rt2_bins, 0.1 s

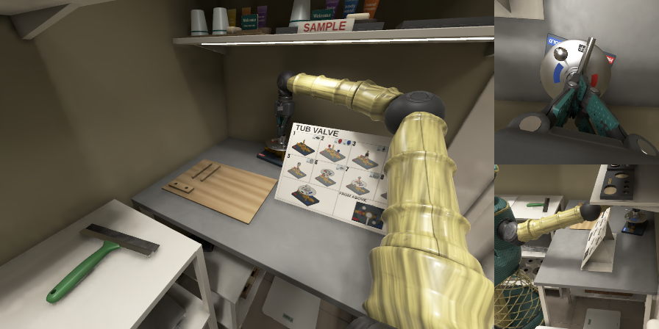R 803 -643 155, 1 -1 -100, 95 31 0, 0. Base. Head -30 31. Camera 127 -46 496, 74 -43 -51, -51 -86 0

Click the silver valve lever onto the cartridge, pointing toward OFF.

0 128 128 130 128 128 128 255 128 128 128 128 128
